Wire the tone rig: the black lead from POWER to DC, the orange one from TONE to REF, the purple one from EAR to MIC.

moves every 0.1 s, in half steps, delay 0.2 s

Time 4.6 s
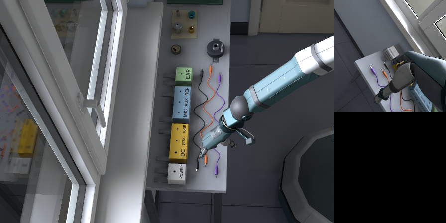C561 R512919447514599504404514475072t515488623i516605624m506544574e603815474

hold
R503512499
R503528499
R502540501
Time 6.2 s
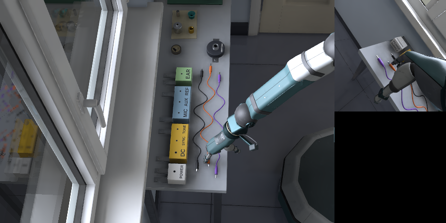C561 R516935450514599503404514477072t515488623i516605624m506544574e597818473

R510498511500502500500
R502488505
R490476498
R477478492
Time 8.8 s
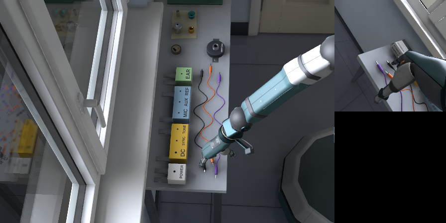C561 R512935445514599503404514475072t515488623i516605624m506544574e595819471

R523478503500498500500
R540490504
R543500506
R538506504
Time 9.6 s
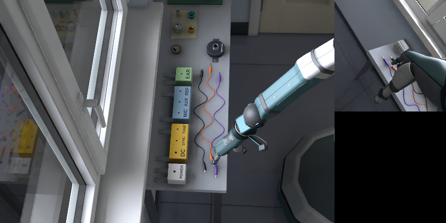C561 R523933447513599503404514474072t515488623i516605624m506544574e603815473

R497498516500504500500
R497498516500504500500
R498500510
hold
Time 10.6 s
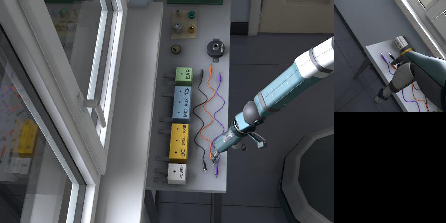C561 R522934450513599503404514476072t515488623i515605624m506544574e602815474

R502506490500498500500
R499506502
R497504512501502498500
R499502517501504498500
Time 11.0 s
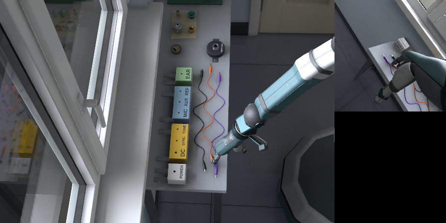C561 R522934448513599503404513475072t515488623i515605624m506544574e602815473

R498504519501504498500
R497504521501504498500i499500500
R498504519501504498500
R499504513i498499500
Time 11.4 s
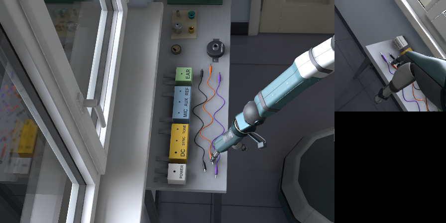C561 R522934452513599503404513477072t515488623i516607623m506544574e602815474

hold
Ri498498500
hold
Ri499498500
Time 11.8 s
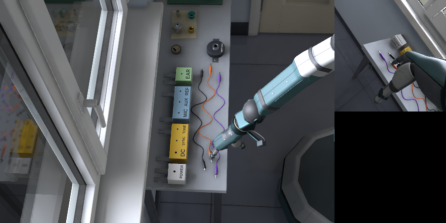C561 R522934453513599503403513478073t515488623i515607623m506544574e602815475

Ri499497501
Ri500497501
Ri500495501
Ri500494502
Ri500493502
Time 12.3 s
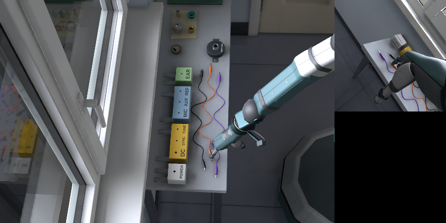C561 R522934453513599503403513478072t515488623i515606623m506544574e602815475

Ri500493502
Ri500492502
R503504503t500501500i500492502
R503498503t500512501i500484499
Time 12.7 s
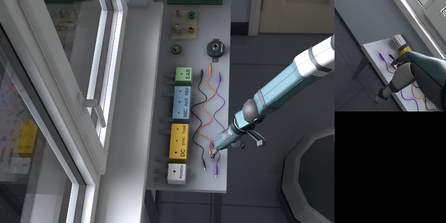C561 R521934453512599503403513478070t515488623i515602624m506544574e602815475

R503488503i500486495
R501482503499502497500t500513499i500489490
R499482502t500511494i501490484
R496486500t500513487i501490487
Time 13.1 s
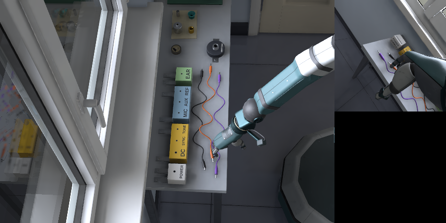C561 R522932453513599503403514478051t515498624i515585622m506544574e604814475

R495488498499500502500t500512484i501490492
R491488496t501512488i501491498
R488488497498502504500t501512493i501489500
R485492495t501510498i500495500
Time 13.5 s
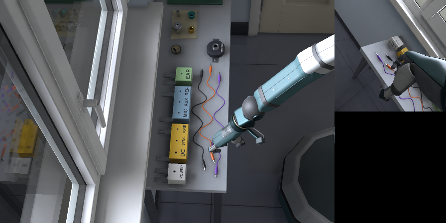C561 R521929453513599503403513479030t516514611i516574608m506544574e605814475

R483496495497502503500t501511499i500495500
R481498494496504505500i500498500
R481498494t500497499i501496498
R483500495498502504500t500503497i502489495m500500497
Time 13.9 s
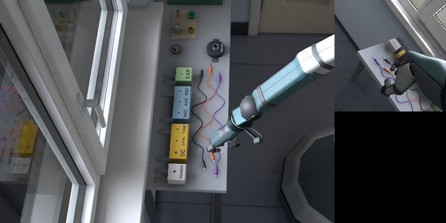C561 R517928452511599501402511480013t517527607i517566608m506544574e604814475

R483502495498502505500t500501500i500499500m500500501
R481502494498504505500t500502501m500500501
R481502494496504505500t500500501i499504502
R483502495t501501501i500502501
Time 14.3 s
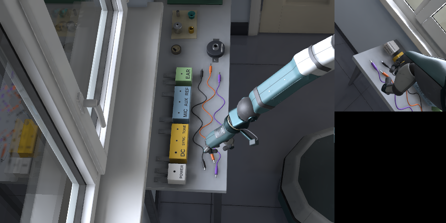C561 R513928450507600498402507482007t517529605i518560606m506544573e601815474

R483504495498502505500i500501500
R483504495498502505500
R483504495496502505500
R483504495496504505500
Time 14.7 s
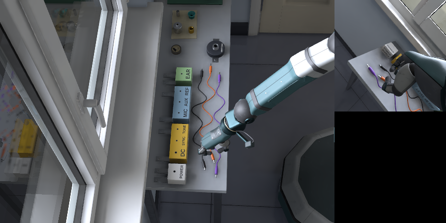C561 R509928449504600496401503484009t518530607i518563608m506544574e599817474

R481504494
R481502494498502504500
R483502495498502505500
R485502495496502505500
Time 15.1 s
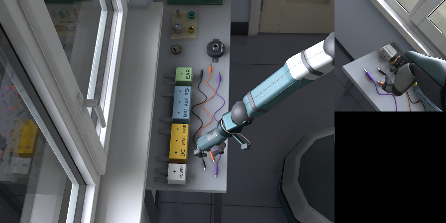C561 R505929447502600494401501486009t518530607i518564608m506544574e597818473

R485502495497502503500
R488502497498502504500
R493502497
R496502498
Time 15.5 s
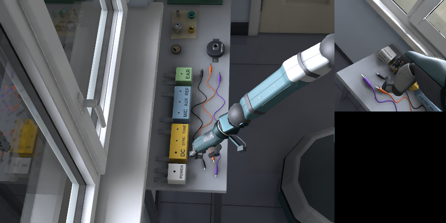C561 R501930446499600492401498488009t518530607i518564608m506544574e594820473

hold
hold
hold
hold
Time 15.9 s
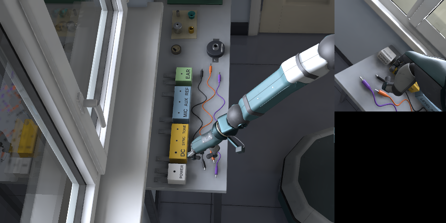C561 R501930446498600491401497488009t518530607i518564608m506544574e594820472

R500512500499502497500
R500526500501502494500
R500536500501502492500
R501536498501502492500
R501534498
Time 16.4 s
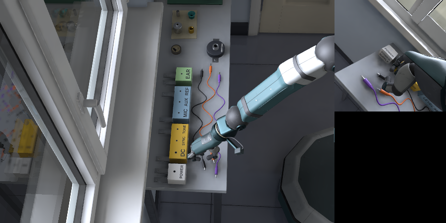C561 R501935446502600491401501489009t518530607i518564608m506544574e591822472

R502530501501500498500
R502522501
R500516500
R500510500
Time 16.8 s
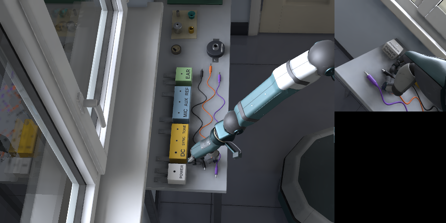C561 R501941445504600492401503489009t518530607i518564608m506544574e587825471

Rt499500499
hold
hold
hold
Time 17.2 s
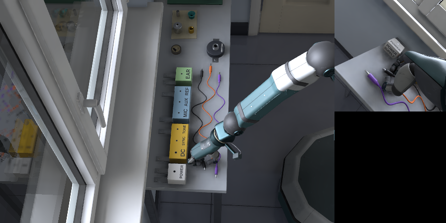C561 R501942445504600492401503489009t518530606i518563607m506544574e587826471

Rt499504500i500496501
hold
Rt500504500i500496501
Rt500503500i500496500
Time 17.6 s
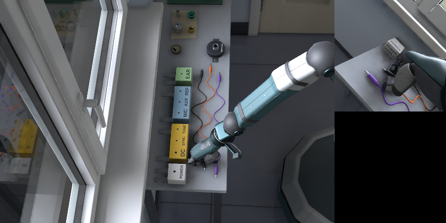C561 R501942445504600492401503489005t517532606i518561607m506544574e587826471

Ri500496500
Rt500502500i500496500
Rt500498500i500501501
Rt501503498i501497499m500500499
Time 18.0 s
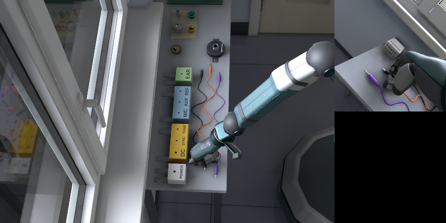C561 R501942445504600492401503489001t517535606i518558607m506544574e587826471

Rt501508495i501492496m500500497
Rt502513493i502489493
Ri502490494m500500497
Rt501512494i502489494m500500497
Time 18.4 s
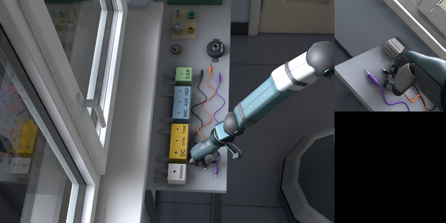C561 R501942445504600492401503489000t518536605i519556606m506544572e587826471

Rt501511495m500500497
Rm500500497
Ri499489494m500500497
hold
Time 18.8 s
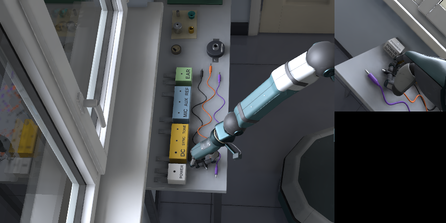C561 R501942445504600492401503489000t517537605i523555606m506544569e587826471

Rm500500497
hold
Rm500500497
hold
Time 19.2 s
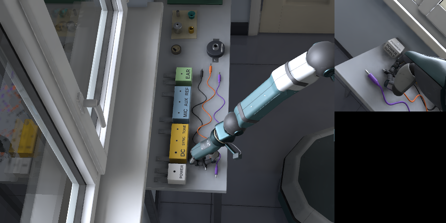C561 R501942445504600492401503489000t517537605i519556606m506544565e587826471

R500492500
R500470500m500501499
R498450499503496503500
R498446495509484510500
R495454491514474517500
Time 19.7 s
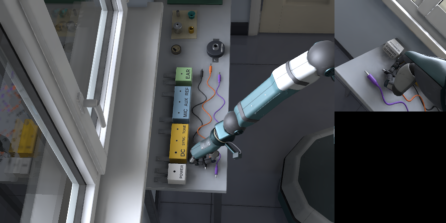C561 R501939445504600492401503489000t517537605i519556607m506544563e588825471

R492466488519468522500
R491474485522464525500
R492478483523464528500
R494480484525466528500
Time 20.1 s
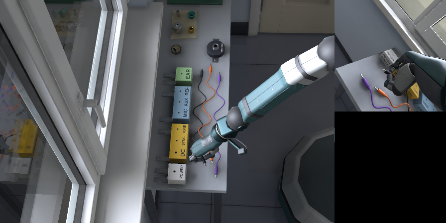C561 R499929444490599503405492468000t517537605i519556607m506545563e595820471

R494478484526466529500
R494480484526468529500
R491482485527468532500
R486486487529470533500
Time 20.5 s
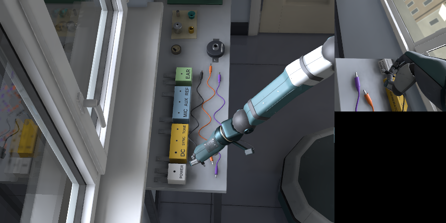C561 R497924441467593516420481442000t517537605i519556607m506545563e597819470

R482488487529474533500
R477494488529476533500
R472500490531476534500
R466502492533478534500
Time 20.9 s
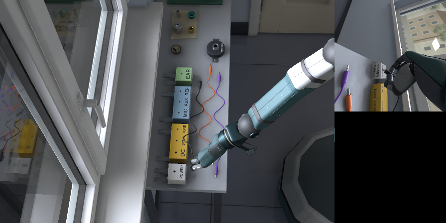C561 R492920438441577524440479423000t517537605i519556607m506545563e595820468

R464504493533480534500
R462504492535484535500
R462506492535486535500
R464508493532488532500t503511495i503488492
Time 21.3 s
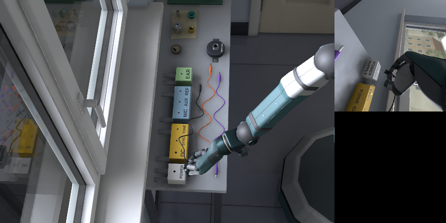C561 R484920437420552530458487410000t517537605i519556607m506545563e588826466

R468508494529492528500
R472508494524494526500
R476508496518496519500
R484506497512498512500
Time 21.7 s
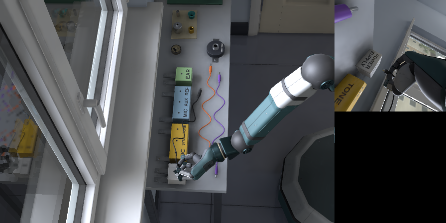C561 R476920435408524531467499405000t518537605i519556607m506545563e581833463

R492504499
R498500499501500503500
hold
hold
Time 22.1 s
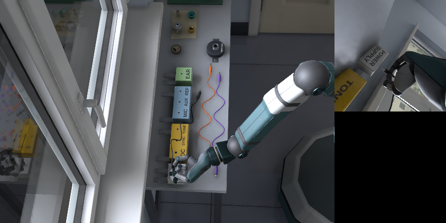C561 R472921434406515531469504405000t519537605i519556607m506545563e579836462

hold
R505508502498500499500
R508516506495502498500
R505514504
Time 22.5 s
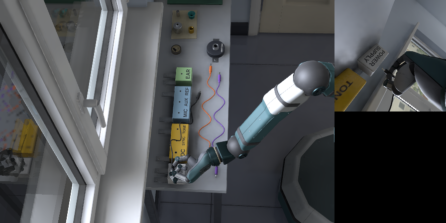C561 R473921434406514531469503405000t519537605i519556607m506545563e578836462

R500508500
R496504498
R496506498
R498506499
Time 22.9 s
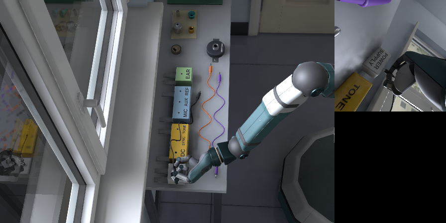C561 R473924435406516532468502405000t519537605i519556607m506545563e577838462

R500506500
R502508501
R504508502t501511496
hold
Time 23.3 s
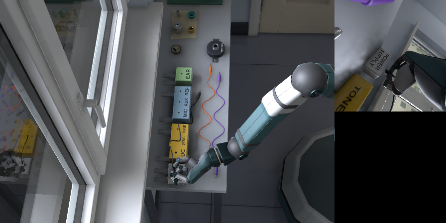C561 R473924435406516532468502405000t518537605i519556607m506545563e577838462

hold
hold
hold
hold
